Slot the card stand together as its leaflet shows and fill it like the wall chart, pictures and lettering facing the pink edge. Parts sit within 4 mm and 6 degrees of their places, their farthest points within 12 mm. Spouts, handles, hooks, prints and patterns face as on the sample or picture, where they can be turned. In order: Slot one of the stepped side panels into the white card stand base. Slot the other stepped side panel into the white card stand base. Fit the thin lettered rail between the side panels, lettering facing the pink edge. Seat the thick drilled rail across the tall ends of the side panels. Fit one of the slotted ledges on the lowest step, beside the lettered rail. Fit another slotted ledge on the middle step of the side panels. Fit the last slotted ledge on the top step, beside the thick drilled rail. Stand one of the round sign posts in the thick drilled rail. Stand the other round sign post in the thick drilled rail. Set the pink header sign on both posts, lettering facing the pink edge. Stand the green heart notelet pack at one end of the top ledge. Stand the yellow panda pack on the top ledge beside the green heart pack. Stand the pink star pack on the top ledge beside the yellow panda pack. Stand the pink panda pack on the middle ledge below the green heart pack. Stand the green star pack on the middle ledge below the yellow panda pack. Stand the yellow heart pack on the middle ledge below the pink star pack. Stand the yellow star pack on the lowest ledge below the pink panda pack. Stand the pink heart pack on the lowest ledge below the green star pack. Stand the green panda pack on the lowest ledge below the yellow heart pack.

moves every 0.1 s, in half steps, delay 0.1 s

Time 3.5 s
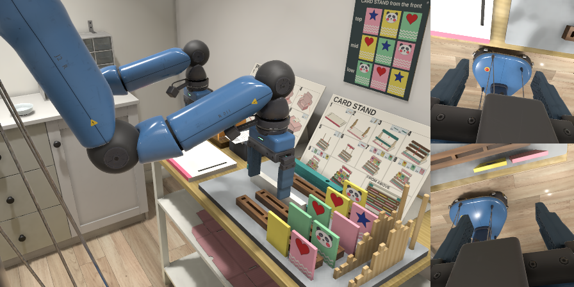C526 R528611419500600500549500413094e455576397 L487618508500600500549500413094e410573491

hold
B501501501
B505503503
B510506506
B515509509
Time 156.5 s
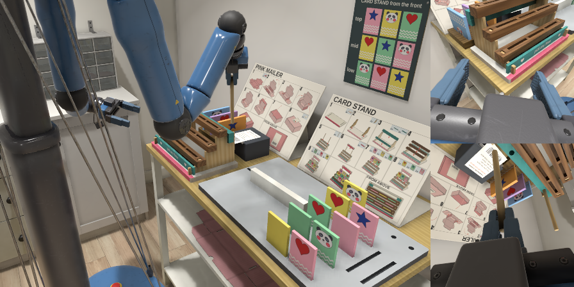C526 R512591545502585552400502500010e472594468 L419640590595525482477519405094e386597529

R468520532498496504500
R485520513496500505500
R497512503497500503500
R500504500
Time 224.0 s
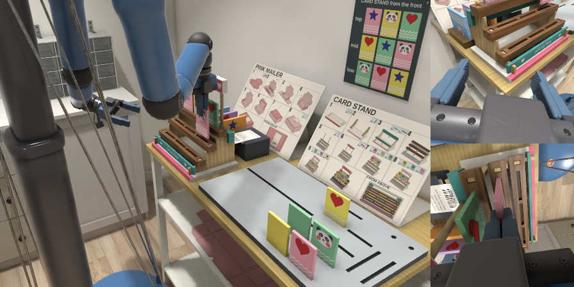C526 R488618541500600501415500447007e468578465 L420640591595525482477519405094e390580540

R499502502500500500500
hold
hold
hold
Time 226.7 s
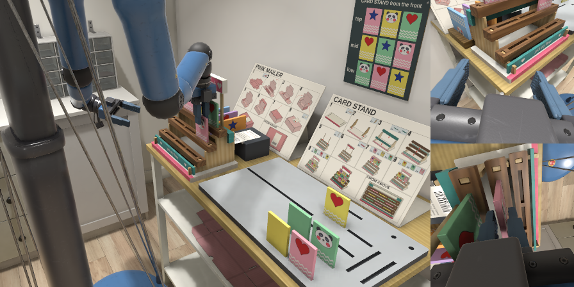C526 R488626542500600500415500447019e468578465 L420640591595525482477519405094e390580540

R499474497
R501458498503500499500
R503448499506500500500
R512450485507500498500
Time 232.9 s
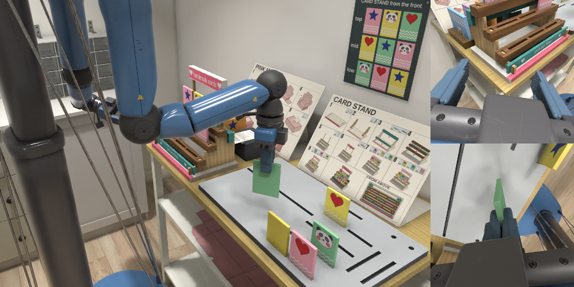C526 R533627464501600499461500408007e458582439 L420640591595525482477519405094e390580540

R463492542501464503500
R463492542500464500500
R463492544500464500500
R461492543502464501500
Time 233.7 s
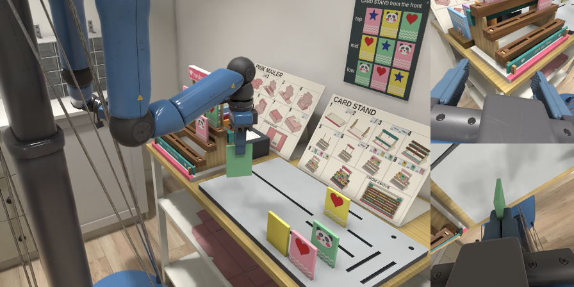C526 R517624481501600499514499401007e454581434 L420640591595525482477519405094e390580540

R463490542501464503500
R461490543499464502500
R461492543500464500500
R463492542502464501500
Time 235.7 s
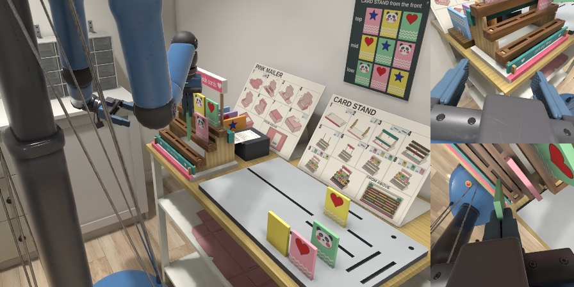C526 R477615534501600503600499503007e464580455 L420640591595525482477519405094e390580540

R481494553501464498500
R484496554501464498500
R491498554498464499500
R499500555497464501500
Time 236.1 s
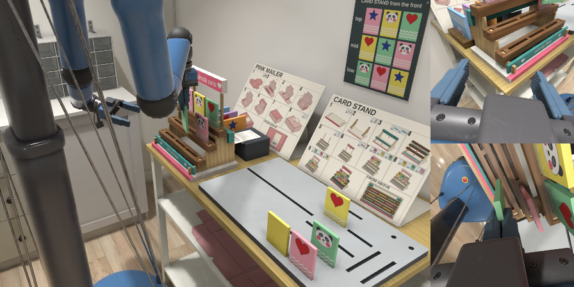C526 R473614546501600503595499531007e464578466 L420640591595525482477519405094e390580540

R507506556497468501500
R516516555498474499500
R518522543498482499500
R514526524
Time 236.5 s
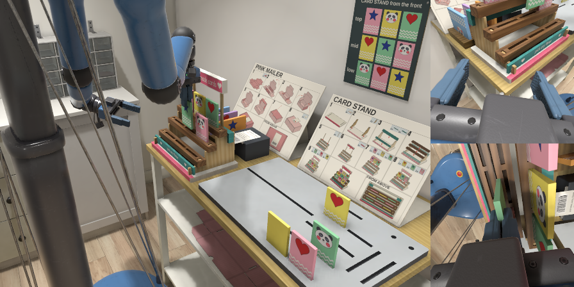C526 R475617558500600500586500552007e466573479 L420640591595525482477519405094e390580540

R509520512
hold
R501500498
hold
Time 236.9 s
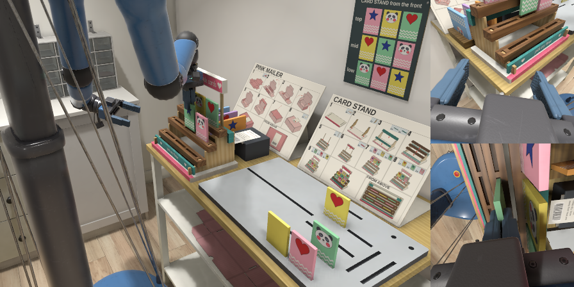C526 R476620560500600500585500553007e466571482 L420640591595525482477519405094e390580540

hold
R500500500
R498504499
R498506499
R500506500
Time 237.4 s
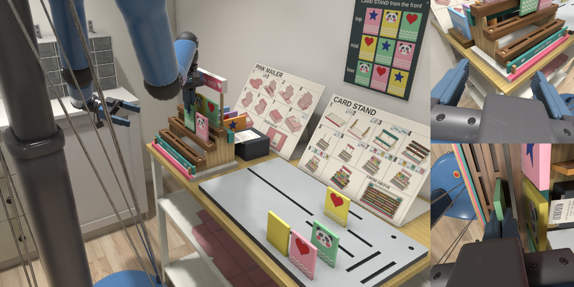C526 R477620560500600500585500553007e466571481 L420640591595525482477519405094e390580540

R500508500
R500508500
R500508500
R500508500
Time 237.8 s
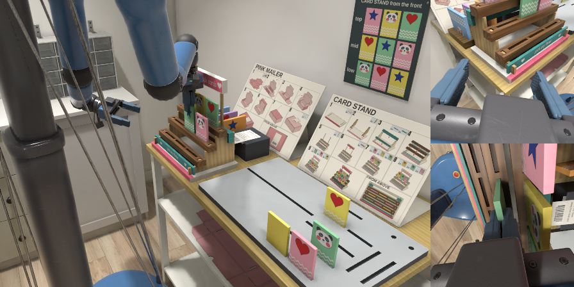C526 R476623560500600500585500553007e466571481 L420640591595525482477519405094e390580540

R500508500
R501508498
R501508498
R500508500
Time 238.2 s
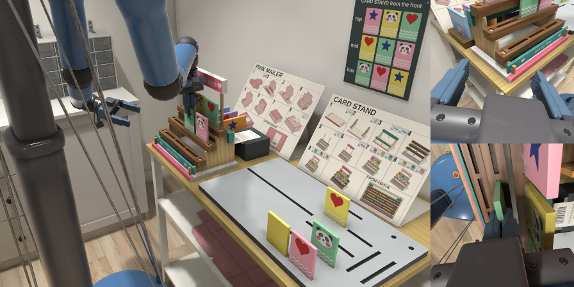C526 R476625560500600500585500553007e466571481 L420640591595525482477519405094e390580540

R498506499
hold
hold
R500502500500500500512
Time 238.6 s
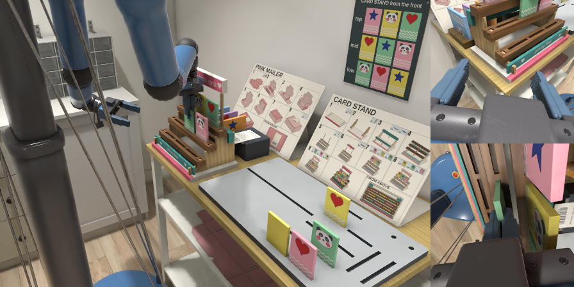C526 R476626560500600500585500553007e466571481 L420640591595525482477519405094e390580540

hold
hold
hold
R500500500
hold
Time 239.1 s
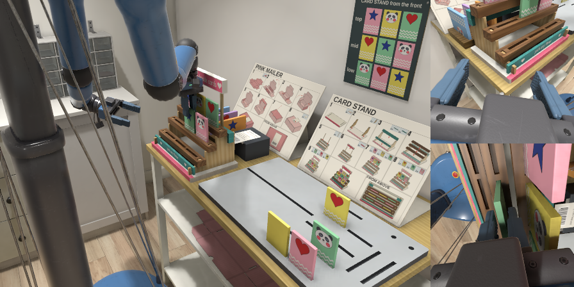C526 R476626560500600500585500553019e466571481 L420640591595525482477519405094e390580540

R501490498
R501474498
R501458498
R502444494
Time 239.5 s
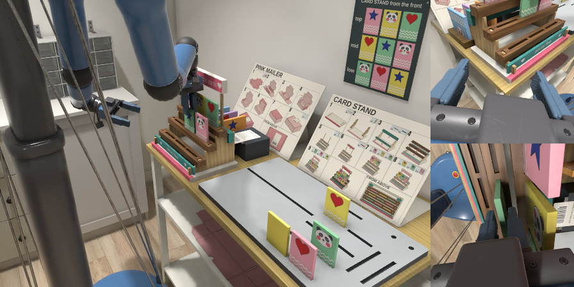C526 R476624560500600500585500553019e466571481 L420640591595525482477519405094e390580540

R508448477502500501500
R519466449
R533484427503500499500
R546496415504500500500
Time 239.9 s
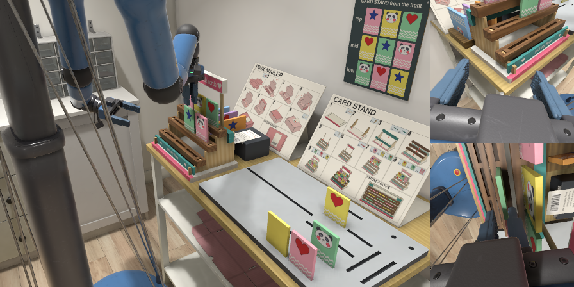C526 R479613555500600501585499553019e467573477 L420640591595525482477519405094e390580540

R557504410503500499503
R564510413
R568514419
R571516422
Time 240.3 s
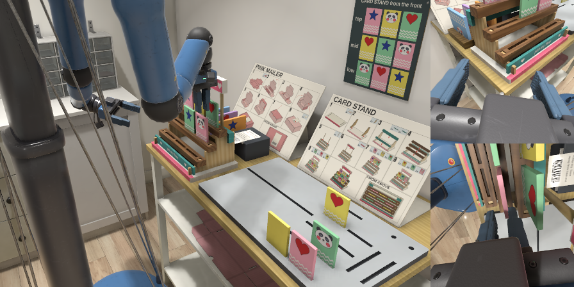C526 R491614535501600504585497553019e468579461 L420639591595525482477519405094e390580540

R574516425
R576516426496500499500
R580516427494500500500
R582516428
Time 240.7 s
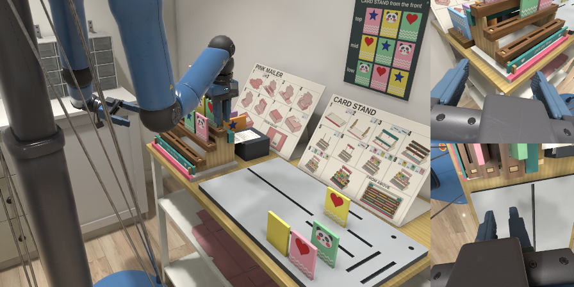C526 R505617520500600504585498553022e468581451 L420640591595525482477519405094e390580540

R581516430496502500500
R582516432
R584516433
R586516434
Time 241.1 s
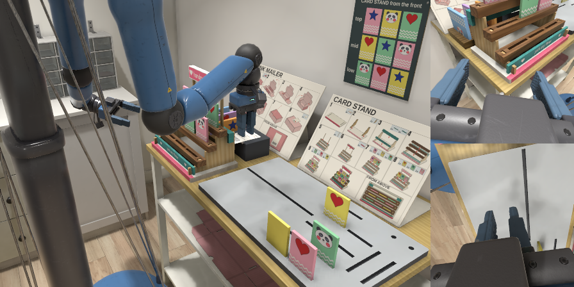C526 R525620503499600501585500552022e470581448 L420640591595525482477519405094e390580540

R586516434
R586516434
R586516434
R588514434
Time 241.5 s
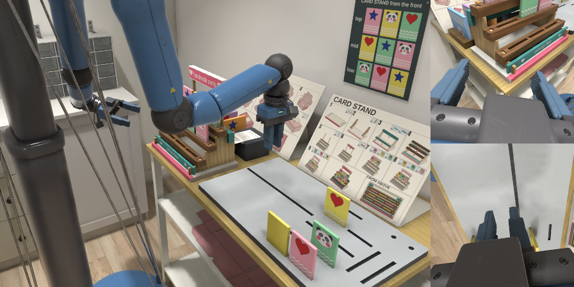C526 R544624488499600501585500552022e476580448 L420640591595525482477519405094e390580540

R586516434
R584518433
R584520433
R582522432
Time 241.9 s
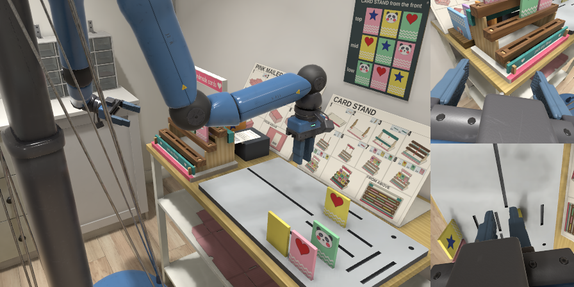C526 R560628475499600501585500552022e487577448 L420640591595525482477519405094e390580540

R575526436
R563532444
R547532460
R527530478
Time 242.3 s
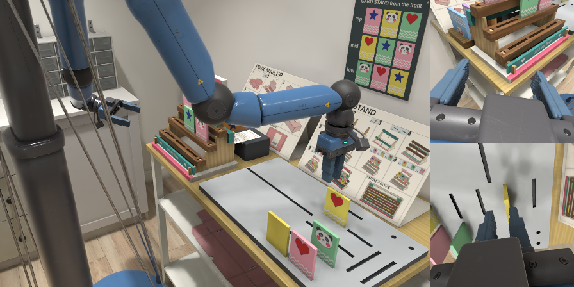C526 R578634459499600500585500552022e500573446 L420640591595525482477519405094e390580540

R512520491
R503508497
hold
hold
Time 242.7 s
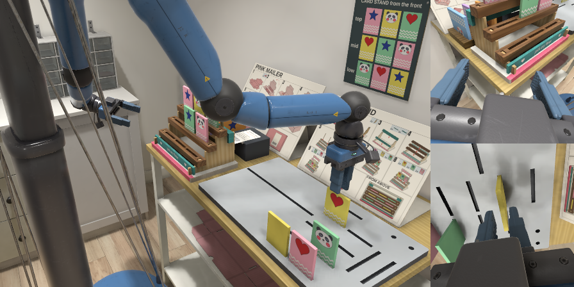C526 R582639455500600500585500552022e503571445 L420640591595525482477519405094e390580540

R500510500
R500520500
R500528500
R502532501
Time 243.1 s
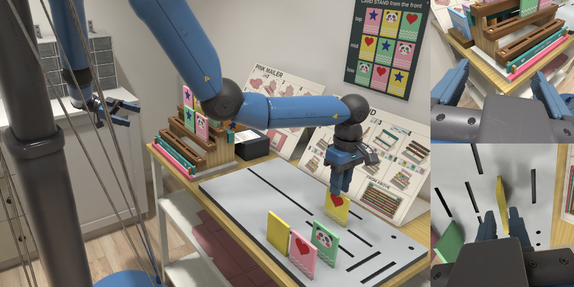C526 R582641455500600500585500552022e503571445 L420640591595525482477519405094e390580540

R500530500
R500520500
R500510500
hold
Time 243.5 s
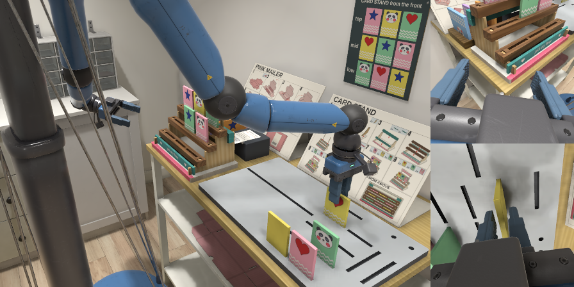C526 R582647455500600500585500552022e505570445 L420640591595525482477519405094e390580540

hold
R498498499500500500485
hold
R500500500
hold
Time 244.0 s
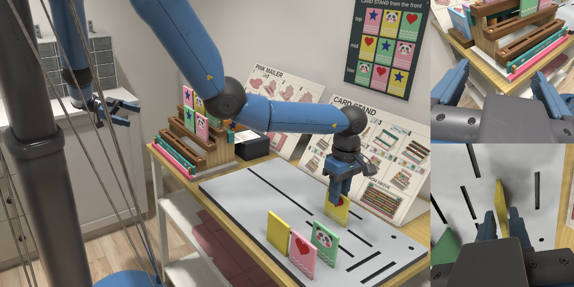C526 R582648455500600500585500552022e505570445 L420640591595525482477519405094e390580540

hold
hold
R500498500
R500488500500500500497
R500474500
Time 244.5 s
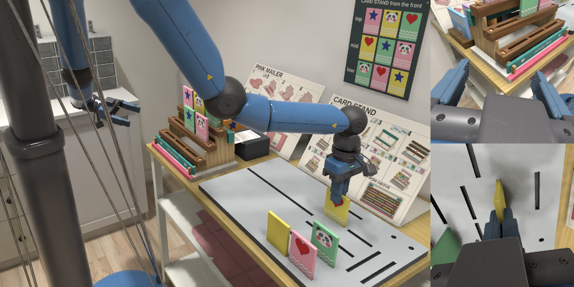C526 R582648455500600500585500552007e505570445 L420640591595525482477519405094e390580540

R497458501
R493446508
R476442525
R455444541
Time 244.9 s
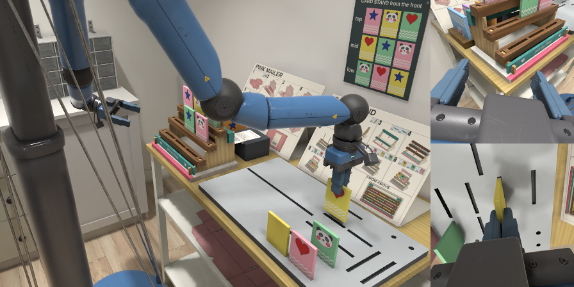C526 R581639456500600500585500552007e503571445 L420640591595525482477519405094e390580540

R437454556
R425464566
R418474568
R414480566
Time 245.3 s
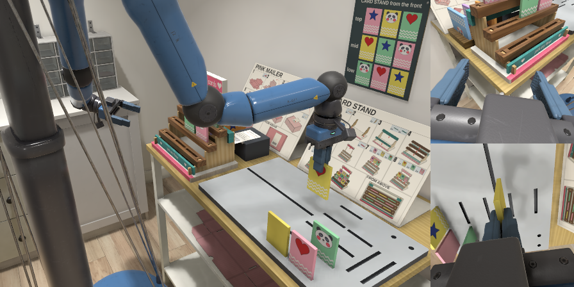C526 R569629468500600500585500552007e491576448 L420640591595525482477519405094e390580540

R413486564
R411488563
R411488563
R411490563
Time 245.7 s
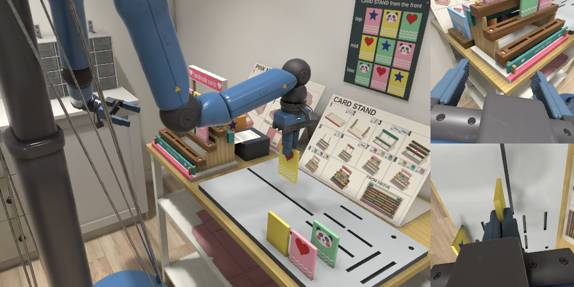C526 R552625480500600500585500552007e478580448 L420640591595525482477519405094e390580540

R409490562
R409488562
R409488562
R410488561
